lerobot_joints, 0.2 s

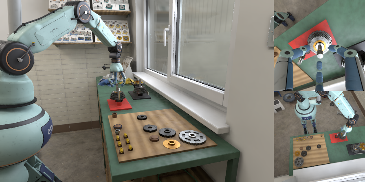R joints -44 47 73 -7 54 18, 428 435 139, 1 1 -100, 87 49 1, 58, tips 0 -37 147, 32 18 147, -32 19 147. Torso joints 280. Base. Camera 257 -753 403, 25 93 -26, 97 -26 -2
{"j1.pos": -44.3, "j2.pos": 47.5, "j3.pos": 72.7, "j4.pos": -6.5, "j5.pos": 53.9, "j6.pos": 18.5, "grip.pos": 41, "thumb_x.pos": 0.0, "thumb_y.pos": -37.5, "thumb_z.pos": 146.9, "index_x.pos": 32.4, "index_y.pos": 18.5, "index_z.pos": 146.8, "middle_x.pos": -31.9, "middle_y.pos": 18.5, "middle_z.pos": 146.7, "t1.pos": 280.0, "forward.pos": 0.0, "left.pos": 0.0, "turn_left.pos": 0.0}

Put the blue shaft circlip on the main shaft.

{"j1.pos": -42.8, "j2.pos": 41.9, "j3.pos": 78.8, "j4.pos": -6.1, "j5.pos": 53.5, "j6.pos": 16.2, "grip.pos": 41, "thumb_x.pos": 0.0, "thumb_y.pos": -36.9, "thumb_z.pos": 146.8, "index_x.pos": 32.2, "index_y.pos": 18.7, "index_z.pos": 147.0, "middle_x.pos": -32.4, "middle_y.pos": 18.7, "middle_z.pos": 146.9, "t1.pos": 280.0, "forward.pos": -0.1, "left.pos": 0.2, "turn_left.pos": 0.0}
